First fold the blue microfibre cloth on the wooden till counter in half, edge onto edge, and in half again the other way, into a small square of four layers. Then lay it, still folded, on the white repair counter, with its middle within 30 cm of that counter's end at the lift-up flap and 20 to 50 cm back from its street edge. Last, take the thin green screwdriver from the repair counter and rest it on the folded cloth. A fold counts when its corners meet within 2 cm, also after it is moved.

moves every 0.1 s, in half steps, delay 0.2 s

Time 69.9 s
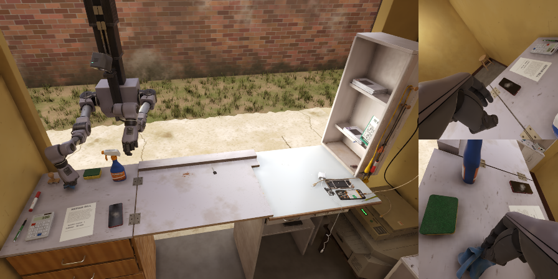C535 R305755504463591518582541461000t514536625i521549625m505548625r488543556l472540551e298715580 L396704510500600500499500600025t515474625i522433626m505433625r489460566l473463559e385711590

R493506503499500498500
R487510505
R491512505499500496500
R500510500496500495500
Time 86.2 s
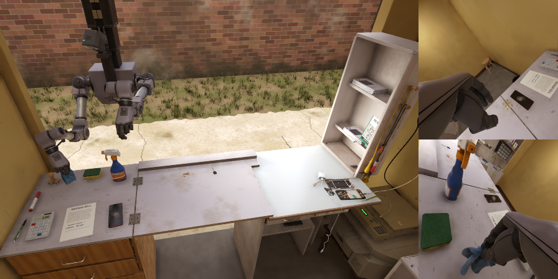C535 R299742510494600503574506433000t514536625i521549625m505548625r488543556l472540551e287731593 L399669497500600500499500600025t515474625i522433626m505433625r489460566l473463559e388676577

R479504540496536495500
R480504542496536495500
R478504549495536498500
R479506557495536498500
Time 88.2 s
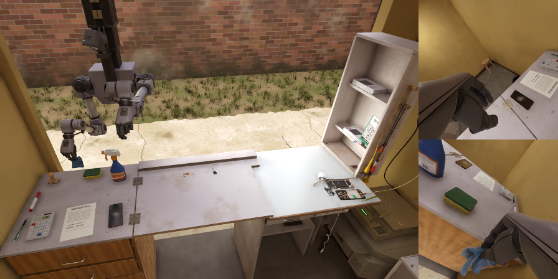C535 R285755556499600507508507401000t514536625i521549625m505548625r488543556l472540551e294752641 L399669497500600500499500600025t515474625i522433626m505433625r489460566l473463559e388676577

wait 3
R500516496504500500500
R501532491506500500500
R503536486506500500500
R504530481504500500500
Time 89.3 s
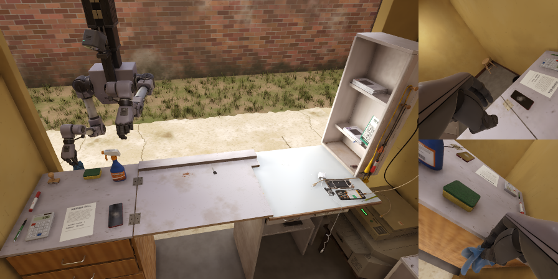C535 R286763553499599513508513401000t514536625i521549625m505548625r488543556l472540551e293752639 L399669497500600500499500600025t515474625i522433626m505433625r489460566l473463559e388676577

R506500472503500501500
R505502473504500500500
R506502472504500500500
R506502472503500501500
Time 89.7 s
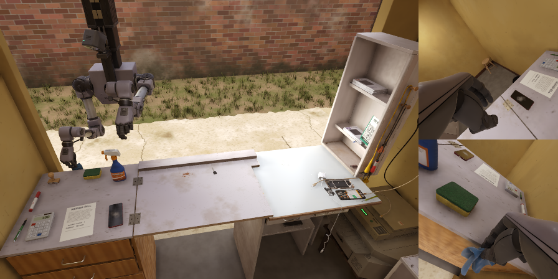C535 R287763546499599516508516402000t514536625i521549625m505548625r488543556l472540551e293750630 L399669497500600500499500600025t515474625i522433626m505433625r489460566l473463559e388676577

R506502472503500501500
R506502470504500500500
R505500468504500500500
R506500470504500500500
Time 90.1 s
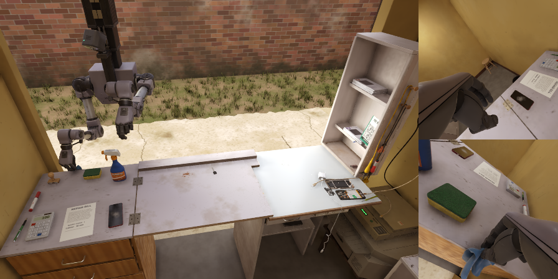C535 R288763541498598518508518402000t514536625i521549625m505548625r488543556l472540551e294749626 L399669497500600500499500600025t515474625i522433626m505433625r489460566l473463559e388676577

R508500471504500500500
R508500469506500500500
R508500469506500500500
R505500468504500500500
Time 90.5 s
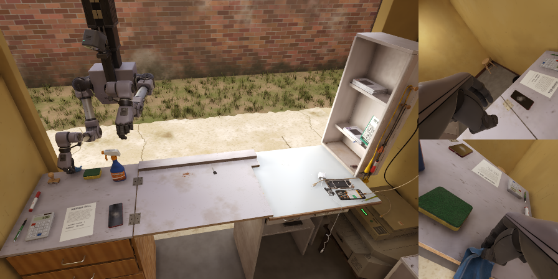C535 R290763535498598522508522403000t514536625i521549625m505548625r488543556l472540551e294746619 L399669497500600500499500600025t515474625i522433626m505433625r489460566l473463559e388676577

R507500467504500500500
R508500469506500500500
R508500469507500502500
R508500469505500502500
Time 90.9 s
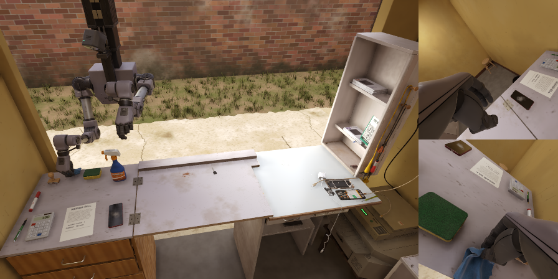C535 R291764528498596526508526404000t514536625i521549625m505548625r488543556l472540551e294743612 L399669497500600500499500600025t515474625i522433626m505433625r489460566l473463559e388676577

R507500467504500500500
R506500472504500500500
R504500481
hold
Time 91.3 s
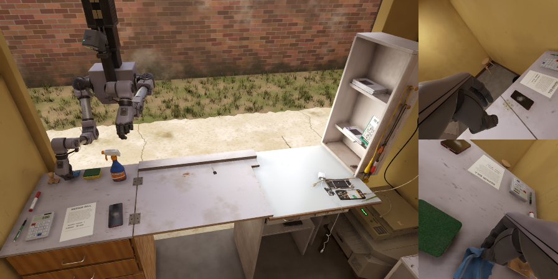C535 R293764522497595531508531405000t514536625i521549625m505548625r488543556l472540551e295739605 L399669497500600500499500600025t515474625i522433626m505433625r489460566l473463559e388676577

R500502500
hold
R501500497
R507500485
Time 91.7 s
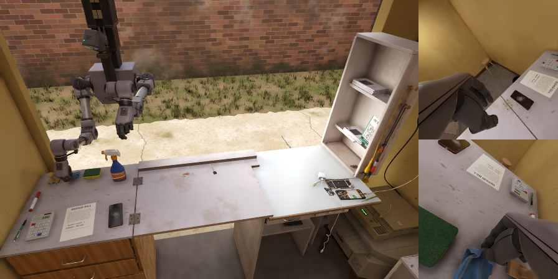C535 R293764520497595532508532406000t514536625i521549625m505548625r488543556l472540551e295737602 L399669497500600500499500600025t515474625i522433626m505433625r489460566l473463559e388676577

R512500470500498500500
R517498459500496500500
R518498459500494500500
R518500459500494500500
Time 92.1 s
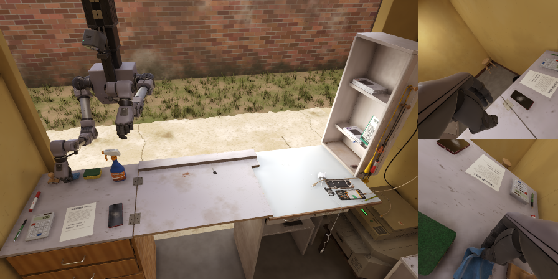C535 R294764517497595532508532406000t514536625i521549625m505548625r488543556l472540551e296735600 L399669497500600500499500600025t515474625i522433626m505433625r489460566l473463559e388676577

R518500457500496500500
R516500458499496498500
R518500457499496498500
R516500458498496501500
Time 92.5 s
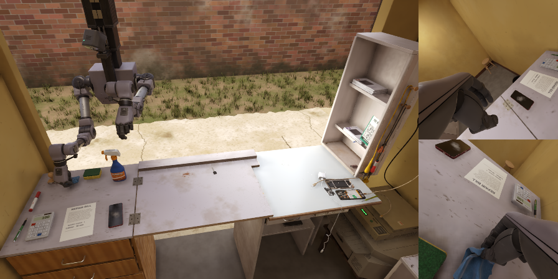C535 R298764508496595532512533406000t514536625i521549625m505548625r488543556l472540551e297729593 L399669497500600500499500600025t515474625i522433626m505433625r489460566l473463559e388676577

R518498459498496501500
R517498459498494501500
R514500465
R509500477
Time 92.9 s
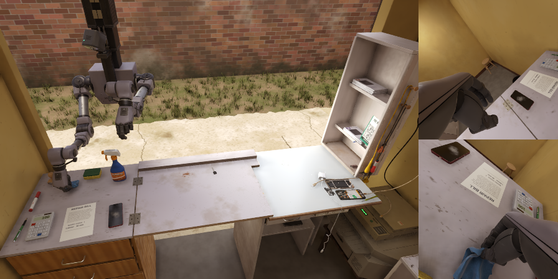C535 R301764499495595532515533407000t514536625i521549625m505548625r488543556l472540551e299721586 L399669497500600500499500600025t515474625i522433626m505433625r489460566l473463559e388676577

hold
hold
hold
hold
